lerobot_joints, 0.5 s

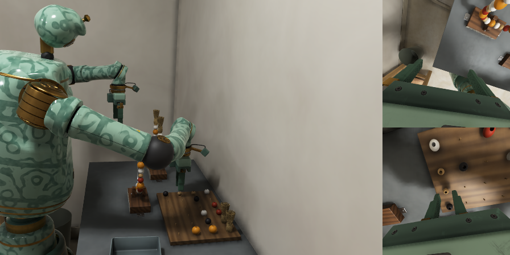R joints 76 19 -79 83 103 -109 104, 522 -72 58, 0 1 -100, -12 -99 -1, 29. L joints 81 79 -63 133 135 -121 95, 360 333 214, 0 -1 -100, 1 -100 1, 110. Torso joints 276. Base. Camera 123 -1173 583, 35 90 -25, 94 -35 6
{"right_j1.pos": 76.1, "right_j2.pos": 18.8, "right_j3.pos": -78.7, "right_j4.pos": 83.2, "right_j5.pos": 102.6, "right_j6.pos": -109.4, "right_j7.pos": 104.3, "right_grip.pos": 26, "left_j1.pos": 80.8, "left_j2.pos": 79.5, "left_j3.pos": -63.0, "left_j4.pos": 133.1, "left_j5.pos": 134.8, "left_j6.pos": -121.2, "left_j7.pos": 95.0, "left_grip.pos": 100, "t1.pos": 276.3, "forward.pos": 0.0, "left.pos": 0.0, "turn_left.pos": 0.0}

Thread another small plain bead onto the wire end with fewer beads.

{"right_j1.pos": 73.6, "right_j2.pos": 18.0, "right_j3.pos": -78.8, "right_j4.pos": 80.9, "right_j5.pos": 99.0, "right_j6.pos": -106.6, "right_j7.pos": 101.6, "right_grip.pos": 26, "left_j1.pos": 80.8, "left_j2.pos": 79.5, "left_j3.pos": -63.0, "left_j4.pos": 133.1, "left_j5.pos": 134.8, "left_j6.pos": -121.2, "left_j7.pos": 95.0, "left_grip.pos": 100, "t1.pos": 276.3, "forward.pos": 0.0, "left.pos": 0.1, "turn_left.pos": 0.0}
